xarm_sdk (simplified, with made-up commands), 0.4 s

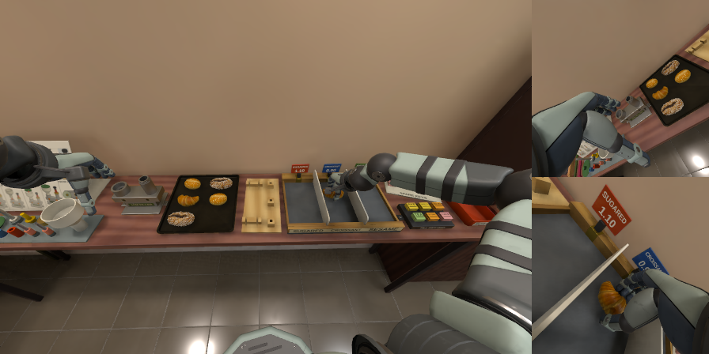R 527 -366 26, 0 0 -100, 98 -20 0, 47, tips 13 10 104, 17 69 105, 3 69 105, -10 68 102. L 458 250 280, 0 1 -100, -100 0 0, 81, tips 13 10 103, 18 -89 104, 3 -89 105, -11 -90 102. Base. Camera 132 -19 580, 68 -16 -71, -23 -97 0
right.set_servo_cartesian([526.8, -365.6, 26.1, 179.9, 0.2, 78.3])
right.set_gripper_position(492)
right.move_thumb(12.7, 9.8, 104.3)
right.move_index(17.5, 69.1, 105.3)
right.move_middle(3.4, 69.1, 105.3)
right.move_ring(-10.4, 68.4, 102.5)
left.set_servo_cartesian([457.6, 250.3, 280.1, 180.0, 0.5, -90.0])
left.set_gripper_position(850)
left.move_thumb(12.6, 10.3, 103.3)
left.move_index(17.7, -89.0, 104.3)
left.move_middle(3.4, -89.5, 105.3)
left.move_ring(-10.5, -90.1, 102.1)
base.move(0.0, 0.0, 0.0)

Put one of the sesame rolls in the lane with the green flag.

right.set_servo_cartesian([527.2, -363.7, 26.4, 179.9, 0.1, 78.3])
right.set_gripper_position(505)
right.move_thumb(12.8, 9.0, 104.3)
right.move_index(17.5, 69.7, 105.3)
right.move_middle(3.4, 69.8, 105.3)
right.move_ring(-10.3, 69.3, 102.4)
left.set_servo_cartesian([457.5, 250.2, 280.1, 179.9, 0.5, -90.0])
